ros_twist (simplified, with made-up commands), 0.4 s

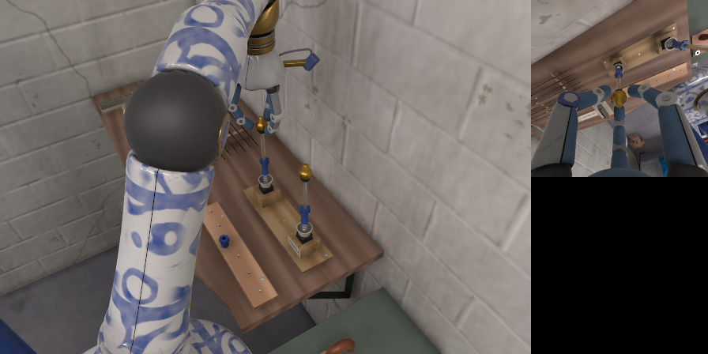R 455 260 218, -2 -1 -100, -90 -43 2, 29, tips 0 -23 147, 20 11 147, -19 11 147. Camera 87 -256 699, 41 58 -70, 78 -62 -5

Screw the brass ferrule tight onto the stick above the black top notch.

twist: {linear: {x: 0.000, y: 0.000, z: 0.000}, angular: {x: 0.00, y: 0.00, z: -0.12}}
gripper: {position: 0.018}
thumb: {thumb_x: 0.000, thumb_y: 0.012, thumb_z: 0.001}
index: {index_x: -0.012, index_y: -0.007, index_z: 0.001}
middle: {middle_x: 0.012, middle_y: -0.004, middle_z: 0.001}
